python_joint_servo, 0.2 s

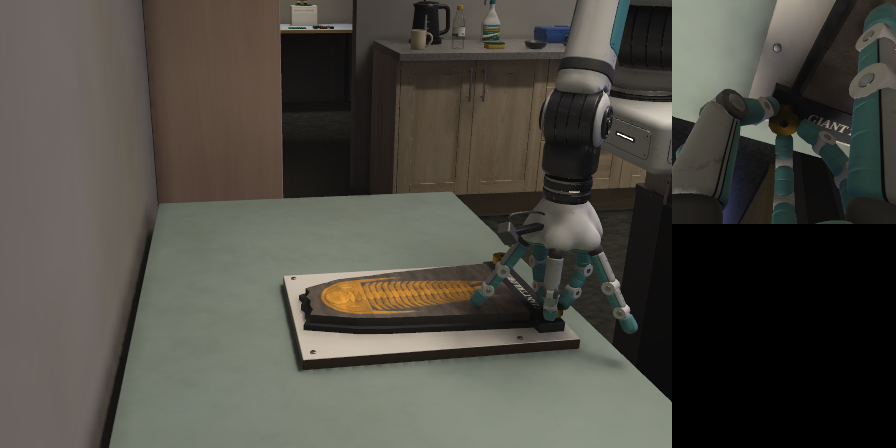R joints -48 32 124 0 24 170, 346 314 901, 0 0 -100, -53 -85 0, 25, tips 0 -21 147, 96 -31 143, 12 16 146, -12 17 146, -98 -32 141. Torso joints 762. Base. Camera 778 1144 1332, -15 -93 -34, -99 16 1
arm.servo_j([-0.831, 0.563, 2.159, 0.000, 0.415, 2.964])
arm.gripper.move(0.025)
arm.move_thumb(0.000, -0.021, 0.147)
arm.move_index(0.096, -0.031, 0.143)
arm.move_middle(0.012, 0.016, 0.146)
arm.move_ring(-0.012, 0.017, 0.146)
arm.move_little(-0.098, -0.032, 0.141)
torso.move(0.762)
base.move(0.000, 0.000, 0.000)

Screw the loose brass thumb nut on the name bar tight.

arm.servo_j([-0.833, 0.565, 2.157, 0.000, 0.418, 2.957])
arm.gripper.move(0.010)
arm.move_thumb(0.000, -0.018, 0.145)
arm.move_index(0.097, -0.031, 0.143)
arm.move_middle(0.011, 0.014, 0.145)
arm.move_ring(-0.012, 0.015, 0.145)
arm.move_little(-0.099, -0.032, 0.140)
